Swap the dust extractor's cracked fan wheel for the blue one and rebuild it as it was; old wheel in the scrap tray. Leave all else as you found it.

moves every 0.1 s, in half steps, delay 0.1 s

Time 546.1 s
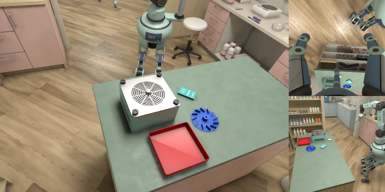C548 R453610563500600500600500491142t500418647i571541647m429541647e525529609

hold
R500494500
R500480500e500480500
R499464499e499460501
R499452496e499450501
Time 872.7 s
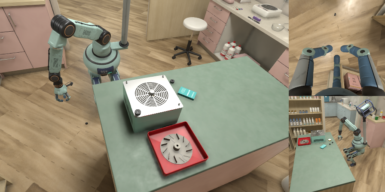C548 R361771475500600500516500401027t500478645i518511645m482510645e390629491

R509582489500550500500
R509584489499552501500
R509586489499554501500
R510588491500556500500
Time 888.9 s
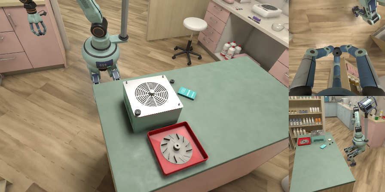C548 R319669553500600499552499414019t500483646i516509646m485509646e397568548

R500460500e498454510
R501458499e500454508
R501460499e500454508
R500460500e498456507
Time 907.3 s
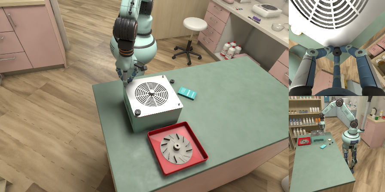C548 R489639401500600500401500488019t500482646i515509646m485509646e502527471

R500500500500620500500
R500500500500620500500
R500500500500622500500
R500500500500620500500t500510496i488493494m512493494
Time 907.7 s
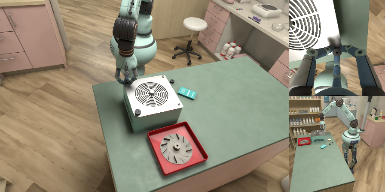C548 R489639401501600500421500561019t500482647i515509646m485509646e502527471

R500500500500620500500t500503499i496497498m504497498
R501500501500604500500t500499500i501501500m499500500
R501500501501522501500t500497500i503502500m497501500
R500500500501432501500t500495500i504503500m495502500
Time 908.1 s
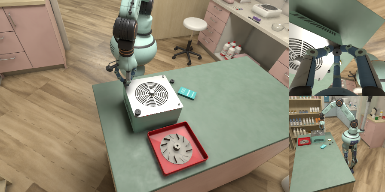C548 R489639401500600500485500599022t500480647i517509647m484509647e502527471

R500500500500388500500t500495499i505503500m495503500
R500500500500380500500i503502500
R500500500500380500500t500499500
R500500500500380500500
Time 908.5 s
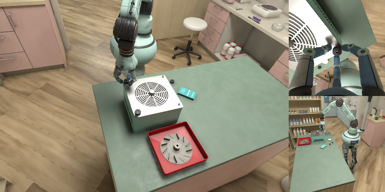C548 R489639401500600500419500558033t500475646i521512646m479512647e502527471

R500500500500380500500
R500500500500380500500
R500500500500380500500
R500500500500378500500
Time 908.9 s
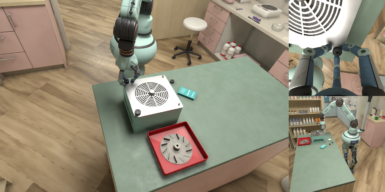C548 R489639401500600500404500473033t500476647i521512646m479512647e502527471

R500500500500380500500
R500500500500380500500
R500500500500380500500
R500500500501380501500
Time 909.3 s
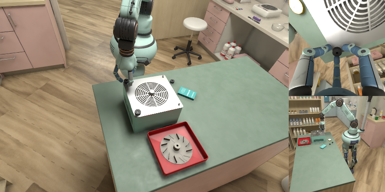C548 R489639401500600499462500407033t500476647i521512646m479512647e502527472

R500500500501380501500
R500500500500380500500
R500500500500382500500
R500500500500380500500
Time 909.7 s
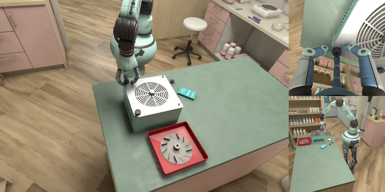C548 R489639401500600499548499412033t500476647i521512646m479512647e502527472

R500500500501380501500
R500500500501380501500
R500500500500380500500
R500500500500382500500
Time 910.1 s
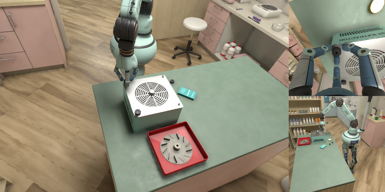C548 R489639401500600500599500483033t500476647i521512646m479512647e502527471

R500500500500380500500
R500500500500380500500t500506500i496498500m505497500
R500500500500380500500
R500500500500388500500t500506500i496497500
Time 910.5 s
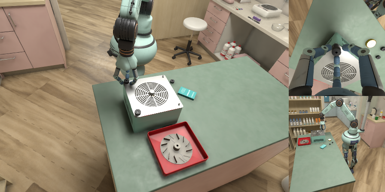C548 R489639401500600500574500567029t500478647i520512646m480511647e502527471

R500500500500430500500t500501500i496497500m505497500
Rt500500499i496497500m505497500
Ri496498500m501500499
Rt500506498i496498498m505498497
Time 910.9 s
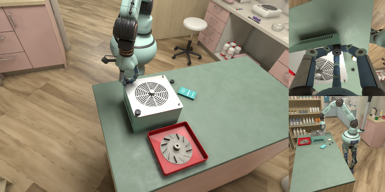C548 R489639401500600500540500591022t500480647i516509647m484508648e502527471

R499500499500508500500t500512496i490495494m511495494
R500500500500550500500t500512496i489494494m513494494
R500500500500594500500i489493494
R501500501500614500500i488493494m513493494
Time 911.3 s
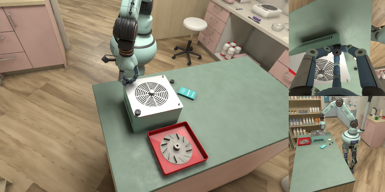C548 R489639400500600500570500572020t500482647i516509646m485509646e502527471

R500500503500622500500t500512495i486492493m514492493
R500500503500620500500t500513494i484492491m515491491
R500500503500618500500t500514494m516491491
R501498501500620500500
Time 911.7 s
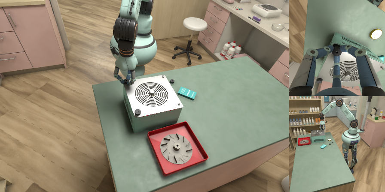C548 R489639400500600500600500500019t500482647i515509646m485508646e502527471

R501498501500620500500
R501500501500622500500
R501500501500622500500
R501498501499618499500
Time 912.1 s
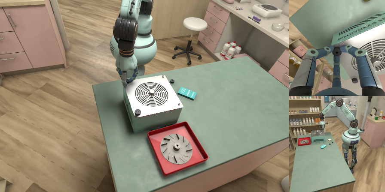C548 R489640401499600500563500422019t500483647i515509646m485508646e502527471

R501498501499620499500
R501500501499620499500
R503500500500620500500
R503498500500622500500
